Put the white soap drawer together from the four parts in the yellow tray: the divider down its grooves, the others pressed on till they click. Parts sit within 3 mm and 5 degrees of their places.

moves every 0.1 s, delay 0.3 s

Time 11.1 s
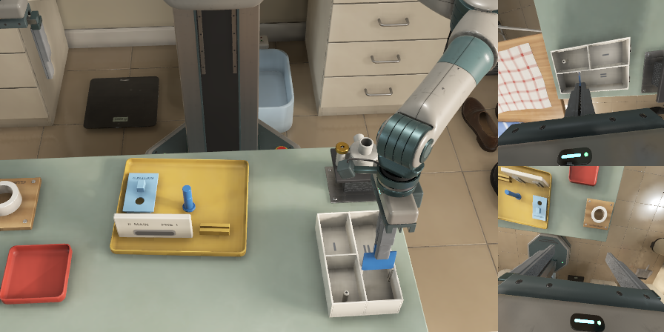C550 R388706475500600500400500496128e335616538 L561749402500599487494513599002e605674483

L500505499
L500506500
L500507500
L501507501
L501507501
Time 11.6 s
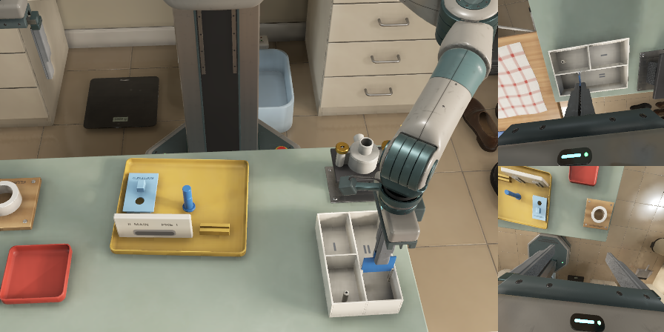C550 R388706475500600500400500496128e335616538 L561751401500600499494501600002e597675478

L501507501
L501507501
L501507501
L500507501
L500507501
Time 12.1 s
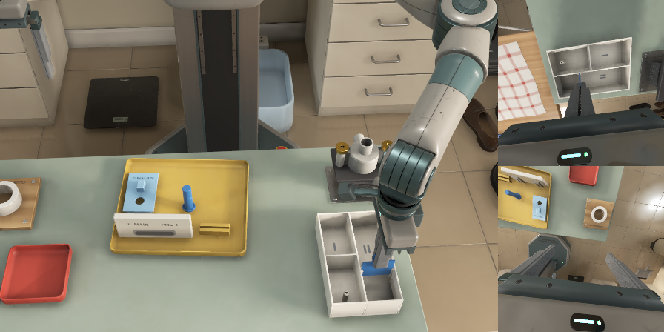C550 R388706475500600500400500496128e335616538 L561754400500600499494501600002e597677478

L500507501
L501507501
L501507501
L501507501
L500505501
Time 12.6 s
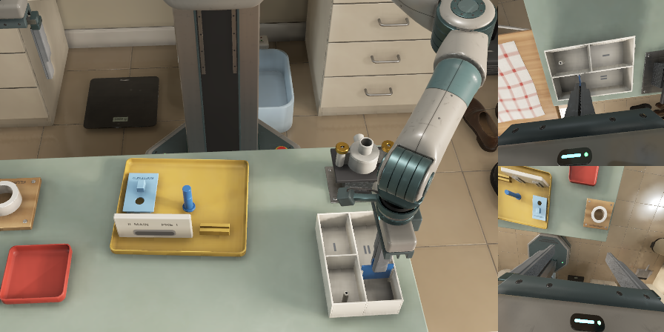C550 R388706475500600500400500496128e335616538 L561757400500600499494501600002e596678478

hold
hold
L500501501500500501511
hold
hold
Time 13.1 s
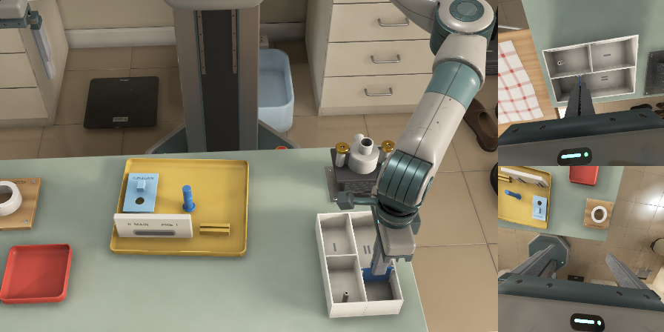C550 R388706475500600500400500496128e335616538 L561759400500600499494501600002e596680478

L501499501500500500500
hold
hold
L500487501
L498476501
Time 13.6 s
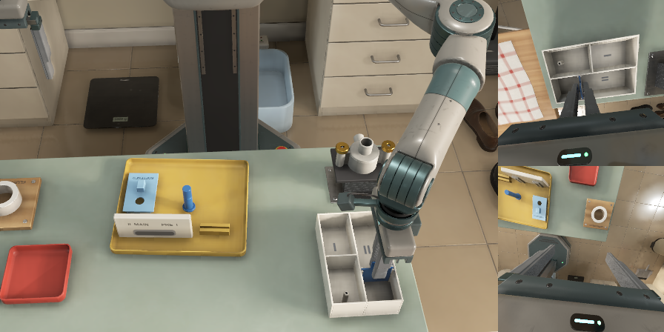C550 R388706475500600500400500496128e335616538 L561760400499600500494500600013e596680478

L488463504
L473459508500500500504e491477494
L452465513500501500500e485479492
Re501498496 L435476517500502500504
L423488521
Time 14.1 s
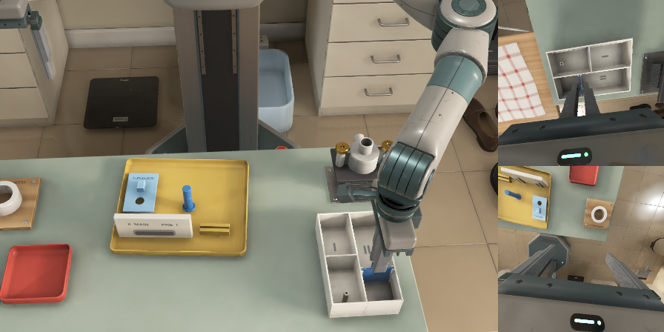C550 R388706475500600500400500496128e335616538 L560755400500600499494501600013e596677478

L418494522501502500503
L417498522
L417499522501502500504
L416499523
L416499523500502501504
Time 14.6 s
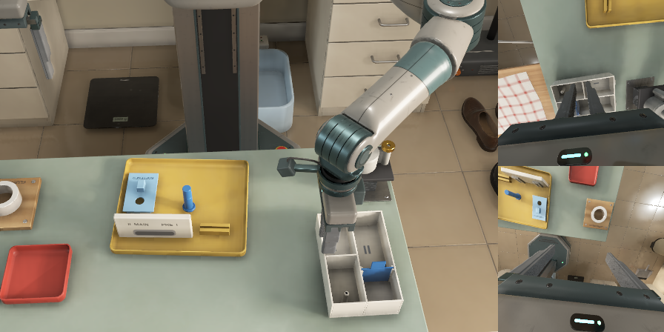C550 R388706475500600500400500496128e335616538 L533745407500600499496501600024e589670474

L416499523
L417499522500502501500
L417499522
L417499522500502500500
L417500522
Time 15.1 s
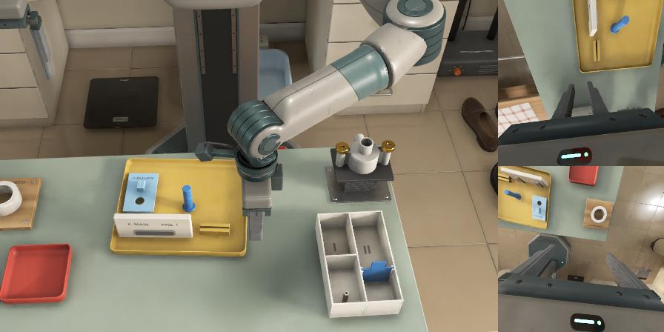C550 R388706475500600500400500496128e335616538 L500745415500600500498500600032e571670466

L420501522
L428504519500501501500
L440508517
L458511512
L474513508499501501500
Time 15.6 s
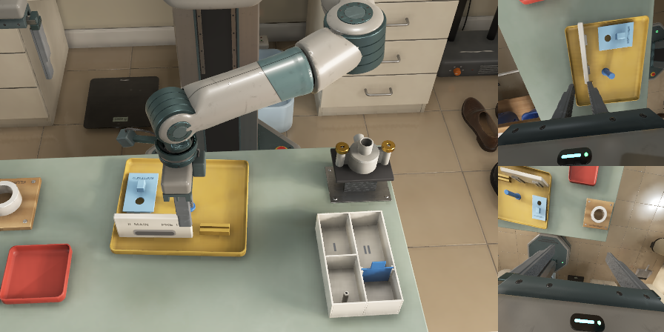C550 R388706475500600500400500496128e335615538 L471746422501600500500500600032e546671462

L487509504
L495505503
hold
hold
hold
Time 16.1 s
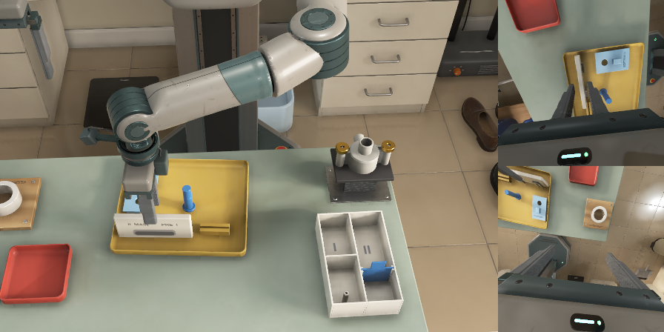C550 R388706475500600500400500496128e335615538 L454750426500600500501500600032e531674462

hold
hold
hold
L502499501
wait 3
L502507501
L502514501
L502518501
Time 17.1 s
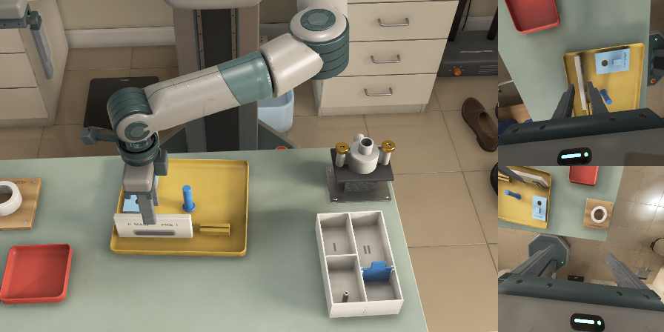C550 R388706475500600500400500496128e335615538 L454750426500600500501500600032e531674462

L502516501
L501511501
hold
hold
L501499501500500500468
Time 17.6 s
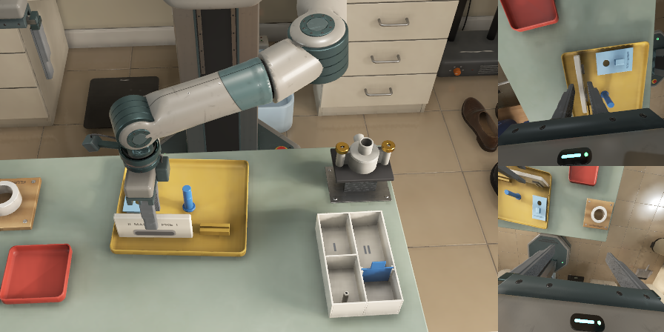C550 R388706475500600500400500496128e335615538 L454754426500600500501500600032e531677462

L501499501
hold
hold
hold
hold
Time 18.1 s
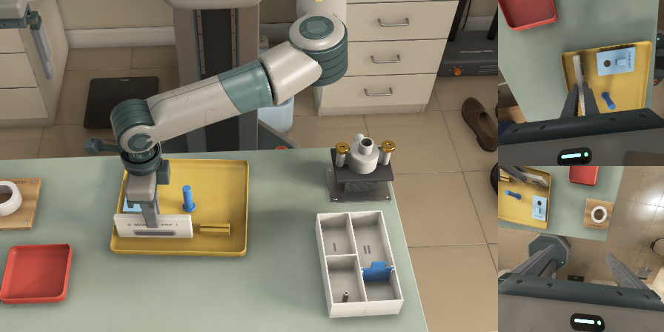C550 R388706475500600500400500496128e335615538 L454757426500600500501500600012e531678462

L501487501
L502475501500498500500
L505461502500487500500
L509454503500473500500
L518454503500462500500
L528457503500457500500
L537466505501456500500
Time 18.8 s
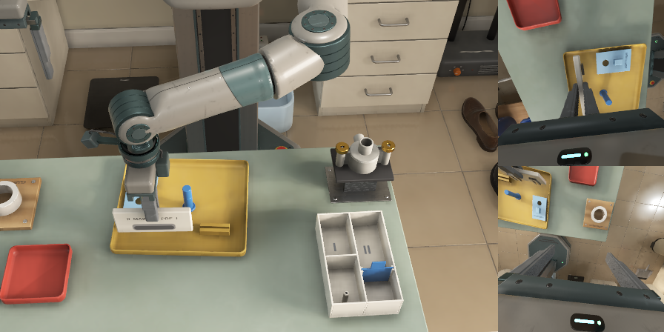C550 R388706475500600500400500496128e335615538 L454750426500600500495500600012e531675462

L544474505501455500500
L549484506501455500500e544486503
L552491506501455500500e548489505
L553495507500455500500
L553497507500455500500
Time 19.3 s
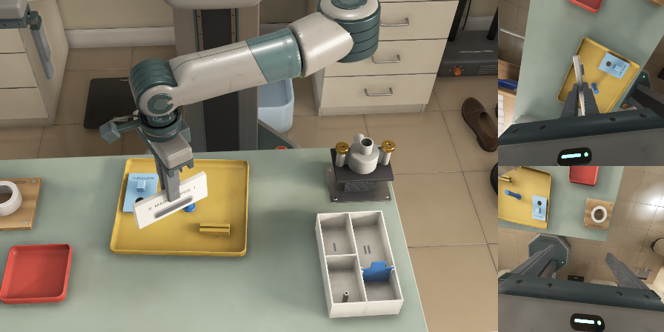C550 R388706475500600500400500496128e335615538 L466736427500600500442500581012e542665462

L553498507501455500500
L553499507501455500500
L554499506501455500500
L554499506500455500500
L554499506500455499500
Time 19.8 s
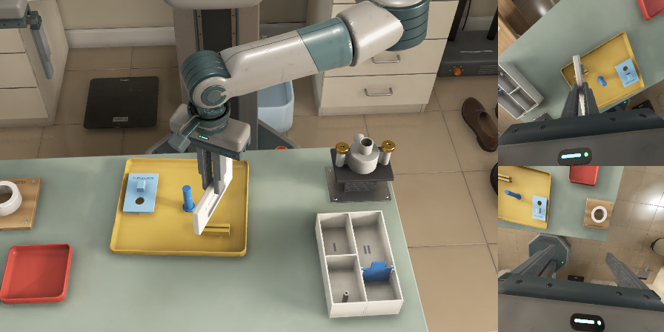C550 R388706475500600500400500496128e335616538 L486734429499600500406500533012e562661465

L554499507501455499500
L553499507501455500500e541496518
L553499507501455500500e541495520
L553499506500455500500
L553499506500455500500
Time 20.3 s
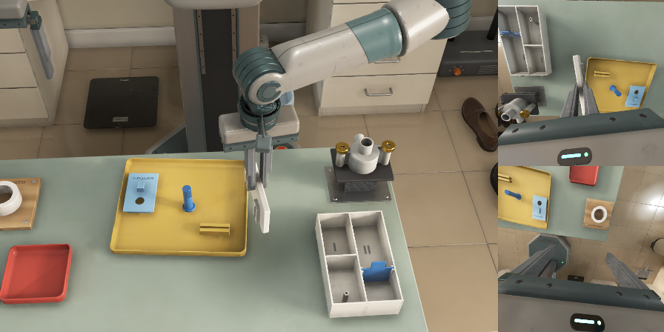C550 R388706475500600500400500496128e335616538 L505734431500600500402500479012e580660471

L553499506500455500500
L553500507501455500500
L554501507501455500500
L553503507501455500500
L551508506500455499500
